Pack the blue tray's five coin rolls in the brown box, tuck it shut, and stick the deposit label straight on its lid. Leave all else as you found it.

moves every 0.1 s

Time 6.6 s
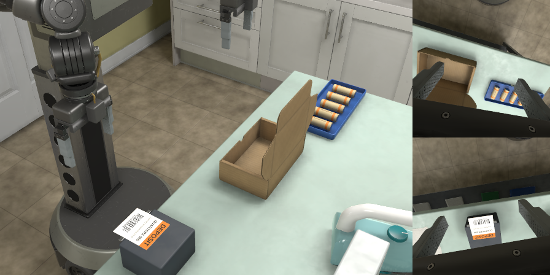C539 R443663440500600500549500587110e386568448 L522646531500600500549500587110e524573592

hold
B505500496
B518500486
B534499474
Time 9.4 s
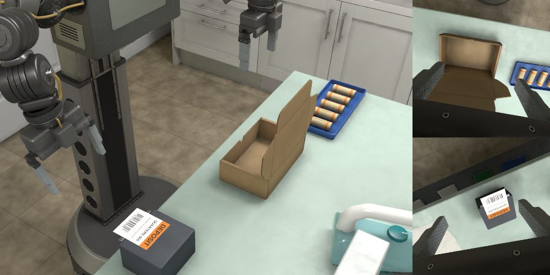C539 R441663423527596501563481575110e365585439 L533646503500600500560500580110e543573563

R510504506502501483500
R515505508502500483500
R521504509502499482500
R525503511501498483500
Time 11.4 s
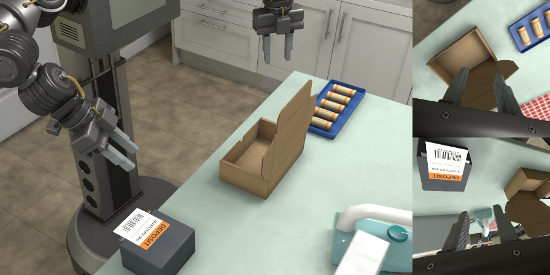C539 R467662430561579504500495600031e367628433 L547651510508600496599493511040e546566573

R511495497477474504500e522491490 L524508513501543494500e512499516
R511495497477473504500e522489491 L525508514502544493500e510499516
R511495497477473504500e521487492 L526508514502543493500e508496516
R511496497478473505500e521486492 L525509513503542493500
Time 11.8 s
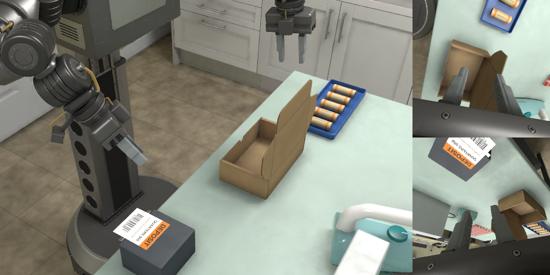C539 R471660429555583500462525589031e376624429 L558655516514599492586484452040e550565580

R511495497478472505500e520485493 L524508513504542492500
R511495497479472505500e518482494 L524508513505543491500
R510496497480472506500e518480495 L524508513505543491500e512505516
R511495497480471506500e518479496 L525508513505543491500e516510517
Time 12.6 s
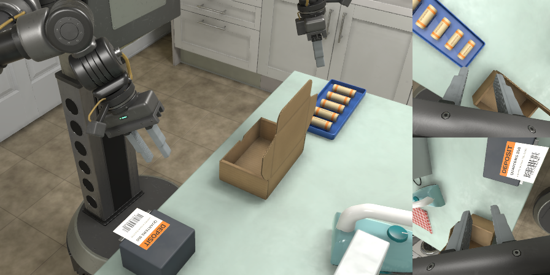C539 R480656426543590492411544511031e391607426 L578662527525595484483489402040e560569592

R510495497483470508500e518472501 L520516511507535491500e514515514
R511495497484470508500e517470503 L516524509506528492500e516523511
R511496497484470508500e517469504 L513533507504521494500e517530508
R511495497484469509500e518468506 L507544504503513497500e518540502
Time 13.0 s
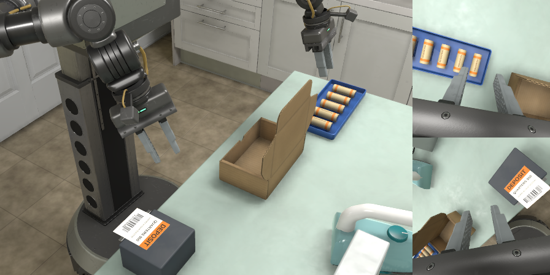C539 R484655425537592488412530463031e398595427 L584673530528594482448499415040e566578597

R511495497485469510500e520466508 L504550502501506498500e516542497
R510495497485469510500e520466510 L501555500500502499500
R510495496486470509500e519474509 L500555500e510543493
R508496497488474508500e517484506 L499546501e508541497
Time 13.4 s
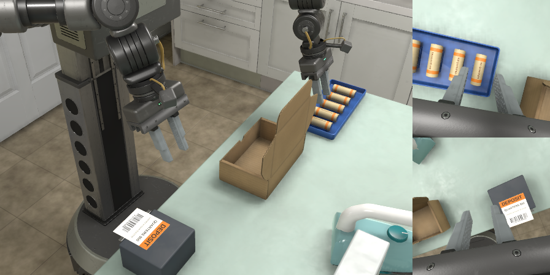C539 R489653423531594483434508425031e406583430 L585695530528594481445500417040e571595595

R506497497491479507500 L499533501e506532499
R504498498494488504500 L500517500
hold
L499500500
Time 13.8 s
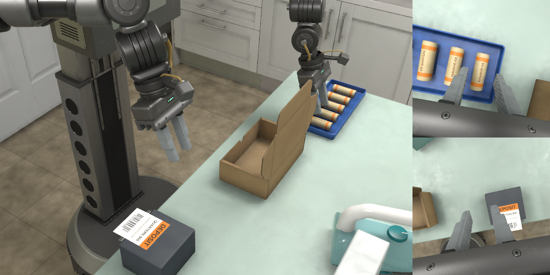C539 R490652423528594481446499416031e410580431 L585702530529594481445500416040e573603594

hold
hold
L500508500
L500516500
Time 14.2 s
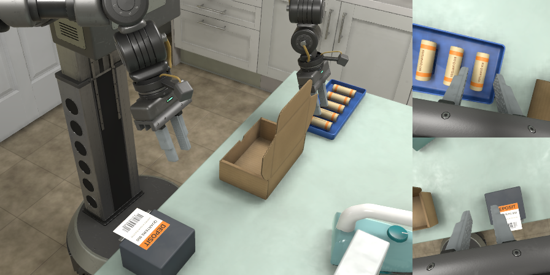C539 R490652423529594481445500416031e410580431 L585702530529594481445500416040e573604594

L500522500
L501523500
L500521500
L499517500500500500472
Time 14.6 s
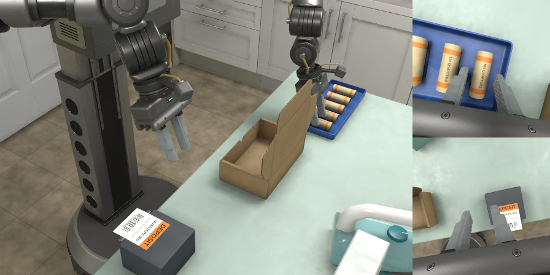C539 R490652423529594481445500416031e410580431 L585712530528594481445500416040e573611593

L500509500
hold
hold
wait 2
L500498500
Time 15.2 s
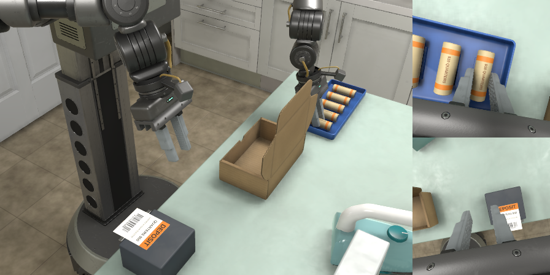C539 R490652423529594481445500416031e410580431 L585714530528594481445500416024e573613592

L500490500
L498480499
R499499501 L490471495
L480466490e494475490
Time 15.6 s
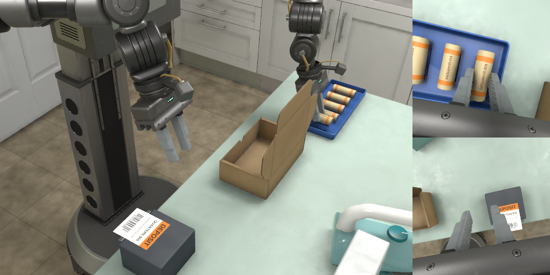C539 R490652423528594481445500416031e410580431 L584708529528594481445500416024e573608593

L467463481e488471478
L457466474
L453474465499499501500
L454483459498499501500
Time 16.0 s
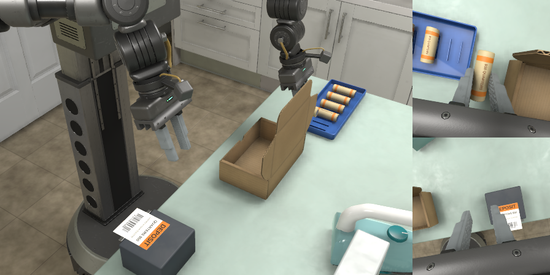C539 R490652423529594481445500416031e410580431 L568694519528594481445499416024e567598582

L457492454497500502500
L458499449496500503500
L459502447496500503500e470508457
L460502447496500502500e467508458
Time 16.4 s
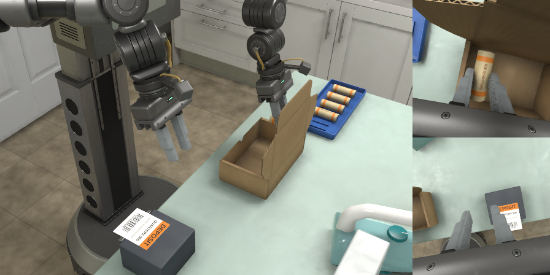C539 R490652423528594481445500416031e410580431 L553693502525594478446495416024e556600564

L458501447495500502500e465509460
L460501450495500502500e465510464
L469501461496500502500e471508473
L480500473
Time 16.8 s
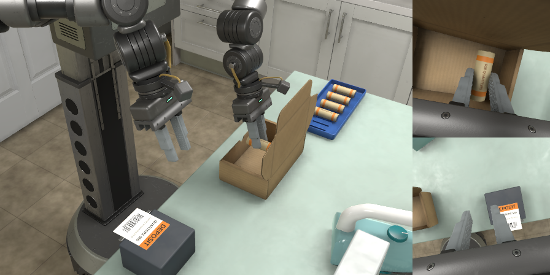C539 R490652423529594481445500416031e410580431 L535694479522593472447488416024e542604550

L490500487498500501500
L497499496
hold
hold
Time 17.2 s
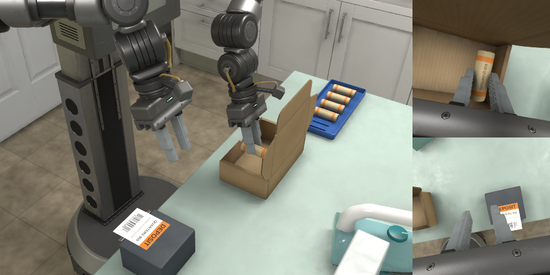C539 R490652423529594481445500416031e410580431 L533694476521593471447486417024e540605548

hold
L499513499
L498528497500501500500
L496539496
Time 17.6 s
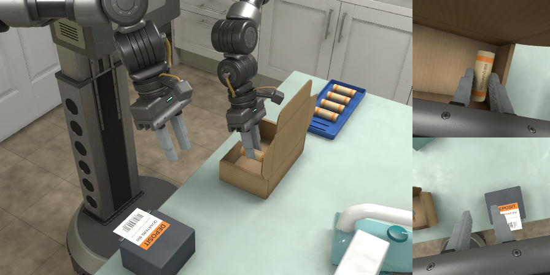C539 R490652423529594481445500416031e410580431 L532700475521593471446486417024e539609547

L497539496
L497532497
L498522498500500499510
L499510499500500499506
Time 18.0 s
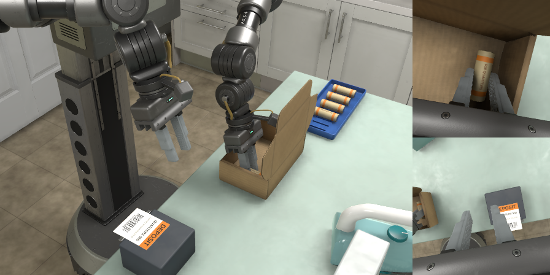C539 R490652423529594481445500416031e410580431 L531713474521593471446486417024e536619544

hold
L500499501
L500498501
L501489502
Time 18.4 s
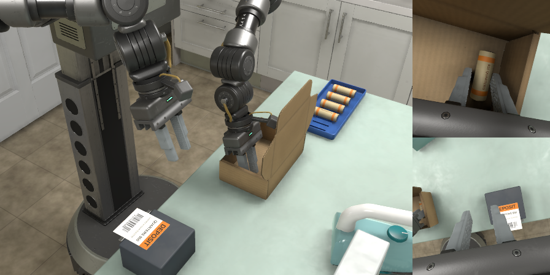C539 R490652423529594481445500416031e410580431 L531714474522593471446487417030e536620544

L502477503
L503462505
L506453509
L516459521501500500500
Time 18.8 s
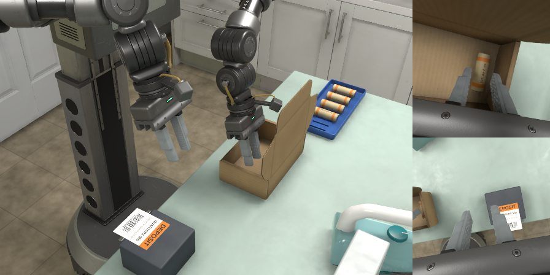C539 R490652423529594481445500416031e410580431 L532700476522593470446486417030e540610547

L527472535503500499510
L537487548504500498500
L544496555504500497500
L546501559505500497500
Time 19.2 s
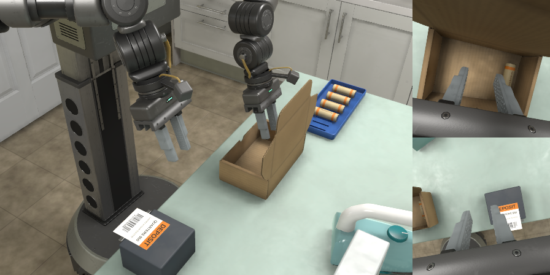C539 R490652423529594481445500416031e410580431 L546693493524593474445491417040e553602560

L545501558505501497500
L545501557505501498500e530492547
L546503556504500498500e528493550
L547507551503500498500
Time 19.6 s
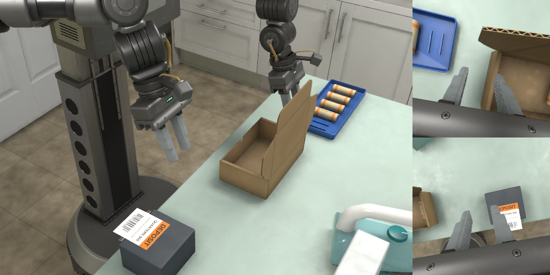C539 R490652423529594481445500416031e410580431 L565693516528594480445498417040e566600580

L549512547
L549516543
L548516540500501500500
L538513532
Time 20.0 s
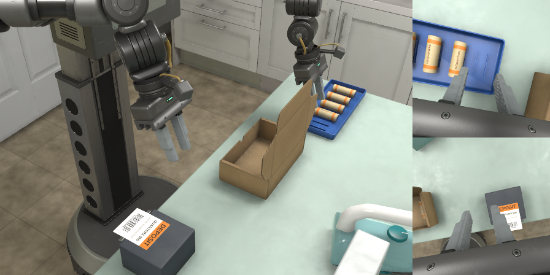C539 R490652423529594481445500416031e410580431 L585699534528594481444500417040e575604600

L526508523e506505524
L513503511e502500510
hold
L500500499
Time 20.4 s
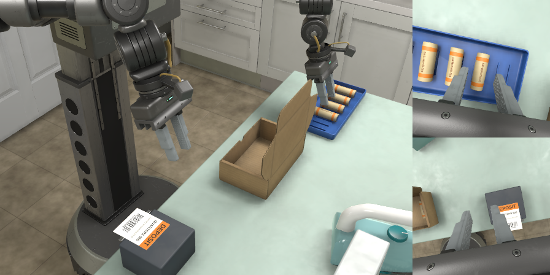C539 R490652423529594481445500416031e410580431 L592701541528594481444500417040e576605607

hold
hold
L500507500
L500515499
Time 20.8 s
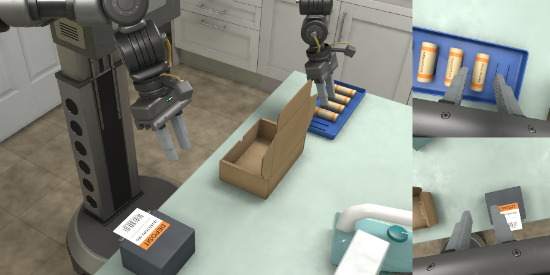C539 R490652423529594481445500416031e410580431 L592702541528594481444500417040e576605606

L500522499
L500524499
L500521500
L500516501500499500472
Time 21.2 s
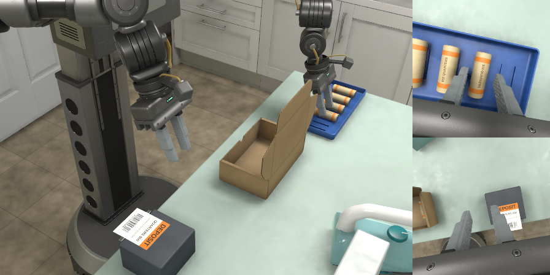C539 R490652423529594481445500416031e410580431 L592710540528594481444500417040e576612605

L500510501
L500504500500500500500
L500500500
hold
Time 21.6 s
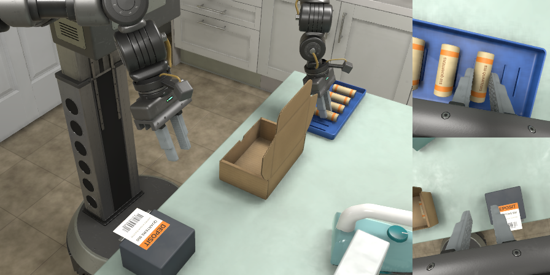C539 R490652423529594481445500416031e410580431 L592714540528594481444500417024e576614604

hold
L499498500
L499491500
L499482499
L494474494
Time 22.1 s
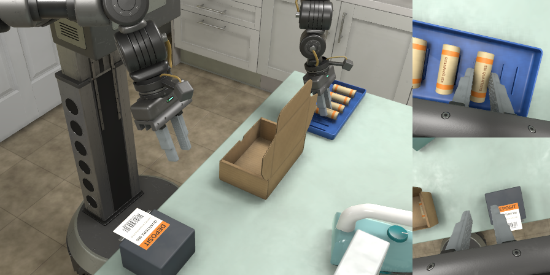C539 R490652423528594481445500416031e410580431 L592711540528594481444500417024e576612605

L485471488
L472471477e493479478
L462474469e488479464
L456475463
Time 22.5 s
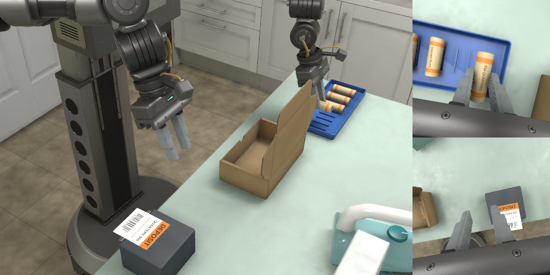C539 R490652423528594481445500416031e410580431 L582700532528594481444500417024e574604597

L455477462500499500500
L457483461
L459489459
L460495456
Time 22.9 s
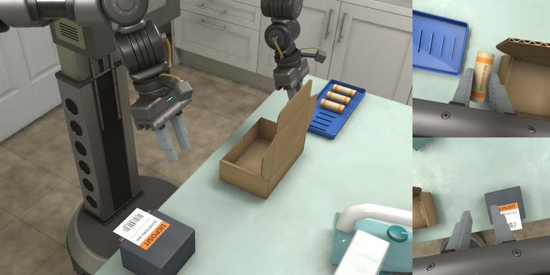C539 R490652423529594481445500416031e410580431 L564693516528594481445500417024e566600579

L461499454e468501450
L460501451e464504450
L462501451e461507452
L461502452e459508456
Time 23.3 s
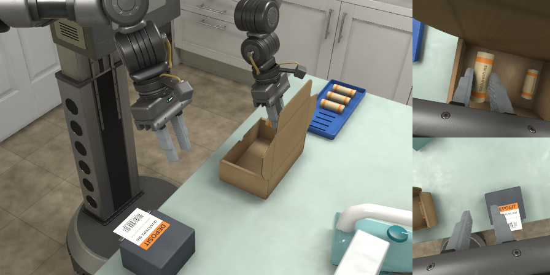C539 R490652423528594481445500416031e410580431 L549693497528594482445500417024e552601559

L464501455499499500500
L472501466
L481500476
L491500489
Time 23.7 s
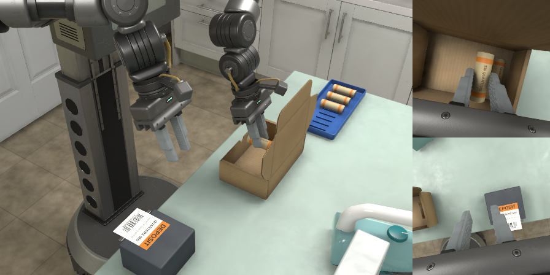C539 R490652422529594481445500416031e410580431 L536694481528594482446500416024e537604546

L498499497
hold
hold
hold
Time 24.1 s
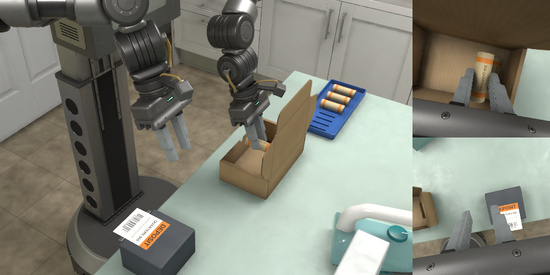C539 R490652423529594481445500416031e410580431 L536694481528594481446500416024e536605545

L501513501
L502528502
L502539502
L501540501
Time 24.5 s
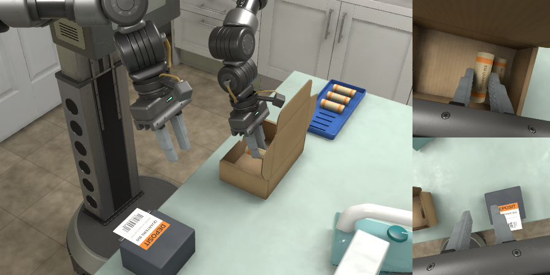C539 R490652423529594481445500416031e410580431 L536703481528594481446500416024e536611545

L499533500
L498522499500500499510e498523500
L499510499500500499506
L499503500500500500500
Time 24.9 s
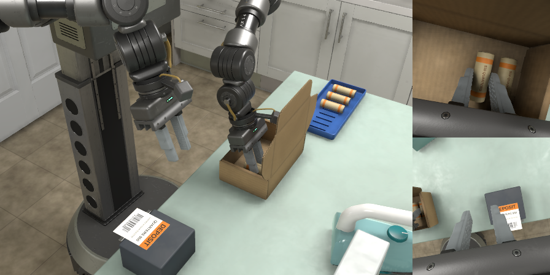C539 R490652423529594481445500416031e410580431 L536714481529594482446500416032e535621544

hold
L500498501
L500490501
L500479500
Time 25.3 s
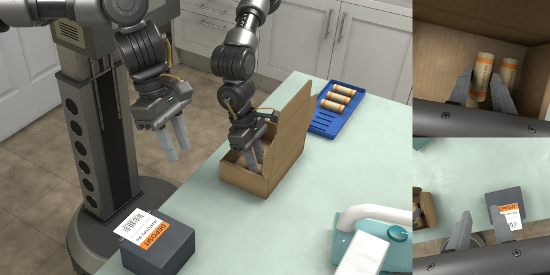C539 R490652423529594481445500416031e410580431 L536712481529594481446500416030e536620544

L500464500
L502454503
L510458513
L520470526501500500510
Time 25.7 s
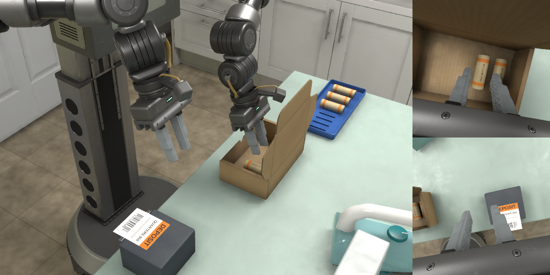C539 R490652423529594481445500416031e410580431 L537697482529594481445500416030e540609547

L532485540
L540495550
L543501555e544493549
L544501556e541493553
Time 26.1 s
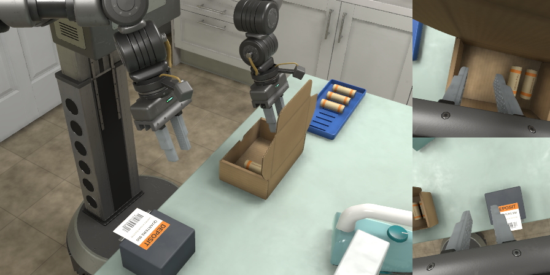C539 R490652423529594481445500416031e410580431 L552693501529594482445500416040e556604563

L543501554e537497555
L542503552e533499557
L542506549e527502554
L545509548500500500500e523504554
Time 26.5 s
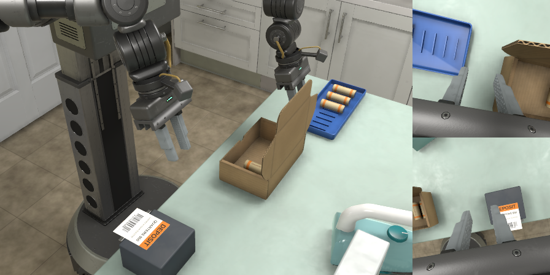C539 R490652423529594481445500416031e410580431 L567694520529594481445500416040e570603586

L545511545
L545511545
L544511544
L543511543
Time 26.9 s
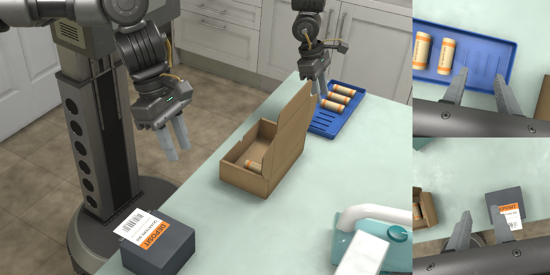C539 R490652423529594481445500416031e410580431 L588698540529594481445500416040e577607608

L535509534
L524506523
L511502510
L503501503
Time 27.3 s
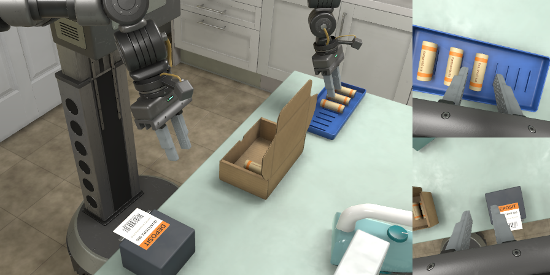C539 R490652423529594481445500416031e410580431 L599701551529594481445500416040e578609619

hold
hold
hold
L500507500e500501496
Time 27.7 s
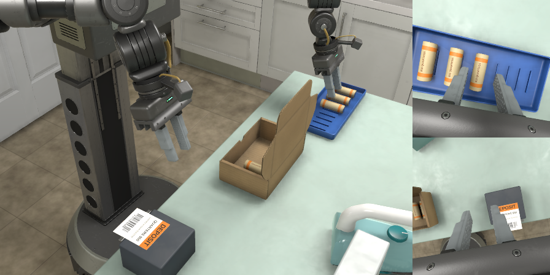C539 R490652423529594481445500416031e410580431 L599701551529594481445500416040e578609619

L500516500
L500522500
L500523501
L500521501
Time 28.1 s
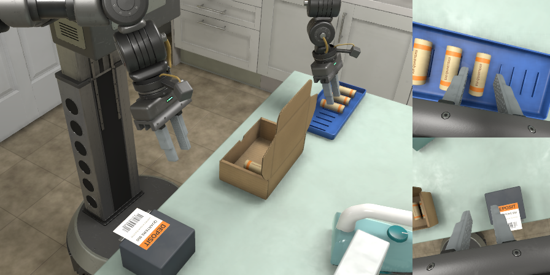C539 R490652423529594481445500416031e410580431 L599709551529594482445500416040e578613617

L500517501500500500472
L500510500
hold
hold
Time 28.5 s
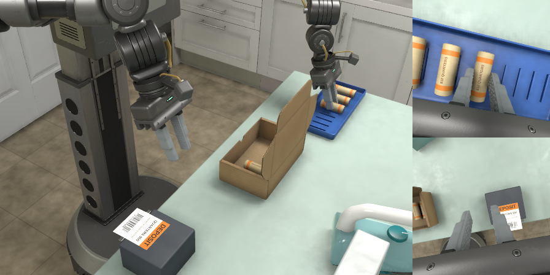C539 R490652423529594481445500416031e410580431 L599714551529594482445500416024e578616617

L500498500
L500491500
L499482499
L492474493
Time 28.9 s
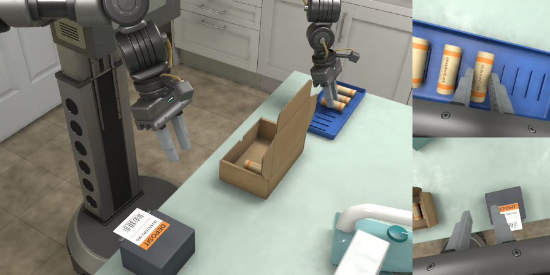C539 R490652423528594481445500416031e410580431 L599711551529594482445500416024e578615617

L483472485
L471475472e496481472
L463478462
L457480457
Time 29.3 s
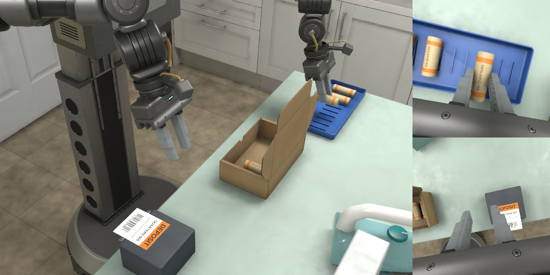C539 R490652423529594481445500416031e410580431 L589701541529594481445500416024e577608608

L455481457
L456483458
L457484457
L457489455e477493448
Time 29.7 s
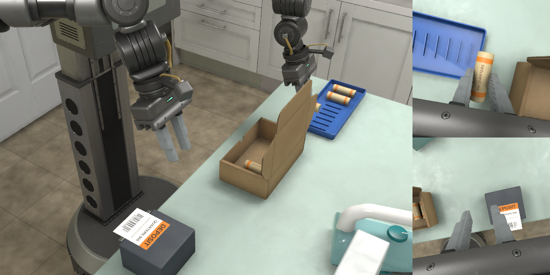C539 R490652423528594481445500416031e410580431 L571694523529594482445500416024e571604588

L458494454e473494448
L459498452
L460501451
L460502452
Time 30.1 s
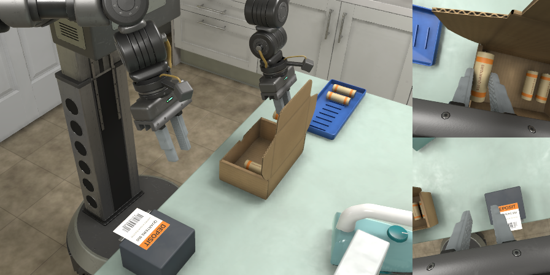C539 R490652423528594481445500416031e410580431 L556693506529594482445501416024e558603566

L462502455
L470501465
L480501476
L490500488
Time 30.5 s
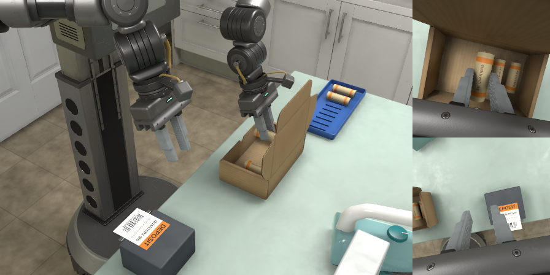C539 R490652422529594481445500416031e410580431 L541694489529594482445501416024e545606552

hold
hold
L500499501
hold
